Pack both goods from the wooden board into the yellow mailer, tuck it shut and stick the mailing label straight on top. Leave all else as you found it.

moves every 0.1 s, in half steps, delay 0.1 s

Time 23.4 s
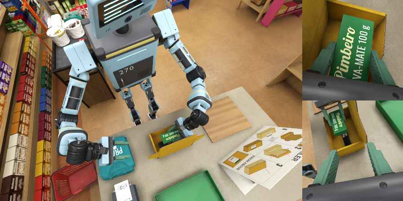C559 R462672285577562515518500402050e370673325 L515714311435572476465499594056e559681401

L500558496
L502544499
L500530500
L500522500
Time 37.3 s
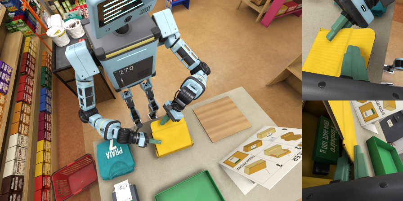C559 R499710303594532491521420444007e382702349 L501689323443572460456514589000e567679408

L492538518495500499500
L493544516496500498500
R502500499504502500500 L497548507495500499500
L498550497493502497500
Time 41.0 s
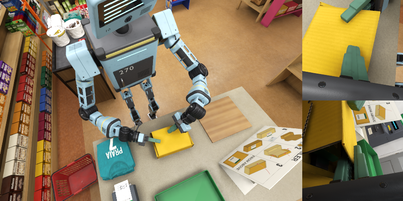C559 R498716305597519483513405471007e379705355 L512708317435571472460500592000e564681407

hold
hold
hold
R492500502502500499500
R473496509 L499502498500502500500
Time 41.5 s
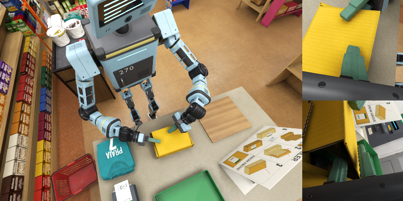C559 R498716306597519483513405471019e378705355 L512708317435571472460500592000e564681406

R450490514502500499500 L499502498500504500500
R432482515
R424480506503500501500 L498506501
R423484481507502503500 L498518504
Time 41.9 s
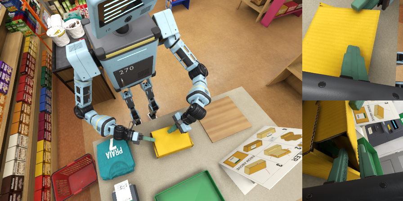C559 R488714308597518483512405470019e369703357 L512708316435571473462500592000e564680406

R427486452510504506500 L497530507
R429490435513506506500 L498534504
R431490427514506508500 L499532503
R432492424514506508500 L499530503
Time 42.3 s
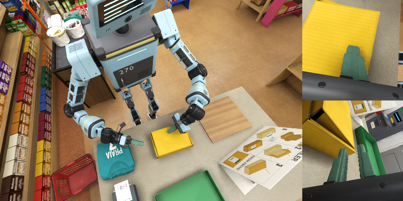C559 R470710297595524481515409461019e356694354 L511714317434571473462500593000e563683408

R432490424514506508500 L498526501
R433492426515506510500 L498520501
R432492424515506510500 L500514500
R429490424516506507500
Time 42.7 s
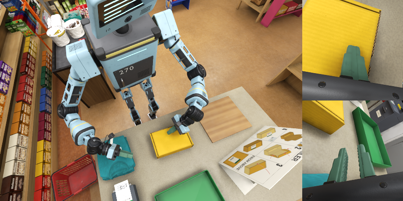C559 R455708280592533480520415451019e353687348 L511718318435571473462500592000e562685408

R436492431514506508500 L503494501
R448492445511506507500 L510472501
R466494462508504505500 L521444499
R484498481 L537422499499500503500
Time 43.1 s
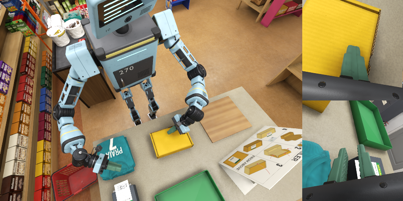C559 R443707267590539480522421442019e353683343 L512716318435571473462500592000e563684408

L552414497
L564418490499500505500
R500500500 L572424488497500507500
L573426487497500507500
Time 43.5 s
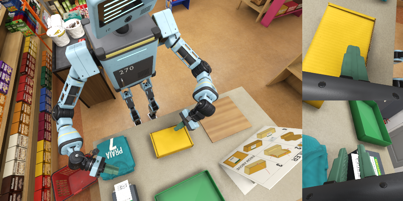C559 R441706265589540480522422441019e353682342 L523699317433569472462500592000e569676408

L567430488497500507500
L557444490499500505500
L539462491500500504500
L518482494499500503500
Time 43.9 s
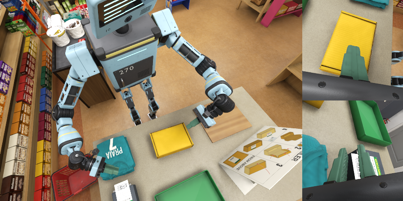C559 R441707265589541480522422441019e353682342 L538684315430565471462500592000e573667406

hold
hold
hold
R501516486
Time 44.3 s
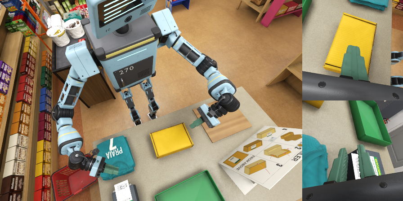C559 R441707265589541480522422441019e353682342 L540681314429564471462500592000e573666405

R499534470
R500552458 L500500500
R500556449
R502542457
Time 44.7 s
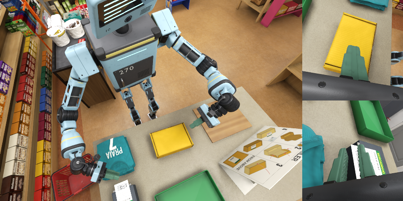C559 R441715258589540480522422441019e359685340 L540681314429564471462500592000e573666405

R506520471500500500500
R506506478
R505498481
R503492486
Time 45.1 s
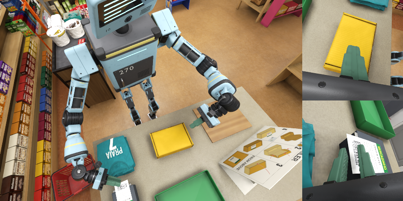C559 R443719251590540481522422441019e369686335 L540681314429564471462500592000e573666405

R504486491
R504486484
R508492479
R507500484
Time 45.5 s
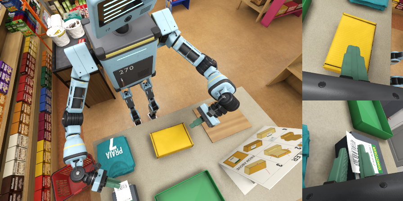C559 R444717249589540481522423441019e372684332 L540681315429564471462500592000e573666405

hold
hold
hold
hold
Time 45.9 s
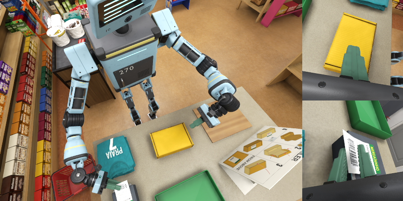C559 R444717248589540481522422441019e372683332 L540681315429564471462500592000e573666405

hold
R500502500
hold
hold
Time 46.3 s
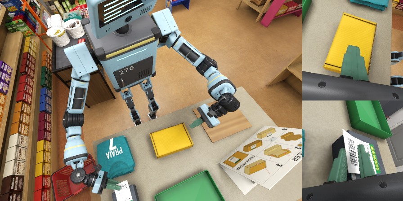C559 R444717248589540480522422441019e372684332 L540681314429564471462500592000e573666405

hold
R500500500500500500481
hold
hold
hold
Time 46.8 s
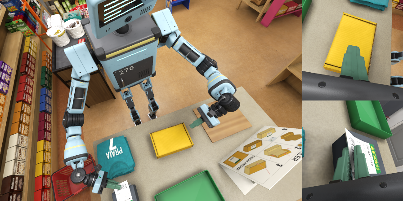C559 R444717248589540480522422441000e372684332 L540681314429564471462500592000e573666405

R500500500
hold
R501490497
R503470493
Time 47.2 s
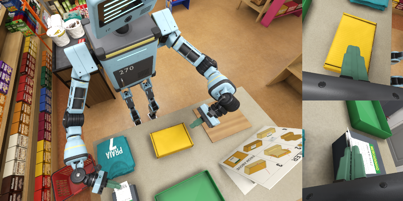C559 R444717248589540480522422441000e372683331 L540681314429564471462500592000e573666405

R507446491
R511432496
R520424507
R537422527500498500500
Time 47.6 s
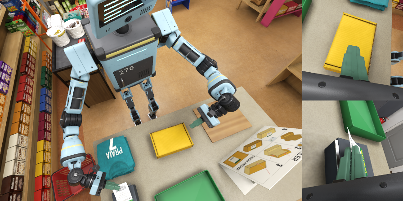C559 R445706246589540480522422441000e370680330 L540681314429564471462500592000e573666405

R553436545
R566462561500500500500
R574488570502502499500
R575500572
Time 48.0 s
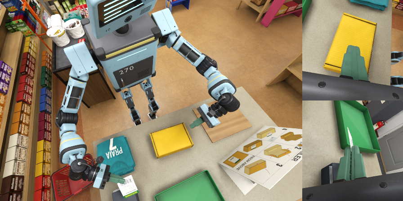C559 R458693257589541480523422441000e365679332 L540681314429564471462500592000e573666405

R576506573 L500500500
R577508575500502500500e511520510
R576506573e518522508
R575506572e526524505
